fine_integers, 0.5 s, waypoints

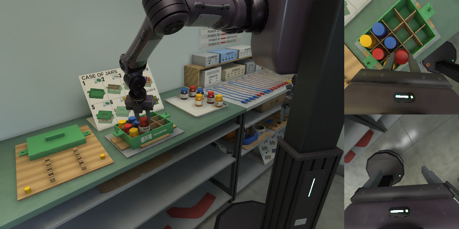R 285 -244 805, 0 0 -100, 0 -100 0, 110. L 206 554 925, 34 -8 -94, -25 -97 -1, 37. Base. Camera -658 542 1349, 89 -12 -43, -15 -99 -4
28516,-24446,80474,31395,2,-36,11000,20594,55407,92456,30288,-3870,5460,3657,0,0,0

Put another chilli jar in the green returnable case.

28502,-24430,80468,31397,1,-24,11000,20568,55362,88724,30294,-3868,5459,0,-3,8,-2
